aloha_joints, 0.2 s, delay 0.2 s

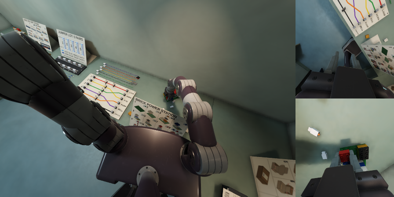R joints -14 81 12 50 -1 36 -108, 550 -68 51, 0 -1 -100, 85 53 0, 30. L joints 61 -1 11 127 0 43 -32, 193 424 400, 0 0 -100, 50 -87 0, 38. Torso joints 848. Base. Head 12 60. Camera 8 15 927, 49 10 -87, 21 -98 0
[1.063, -0.013, 0.193, 2.217, 0.007, 0.745, -0.550, 0.41, -0.245, 1.415, 0.216, 0.871, -0.016, 0.637, -1.877, 0.32, 0.848, 0.000, 0.000, 0.000, 0.208, 1.047]

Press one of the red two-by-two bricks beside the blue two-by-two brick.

[1.063, -0.012, 0.193, 2.217, 0.006, 0.745, -0.550, 0.41, -0.245, 1.463, 0.208, 0.834, -0.017, 0.627, -1.877, 0.00, 0.848, 0.000, 0.000, 0.001, 0.209, 1.047]
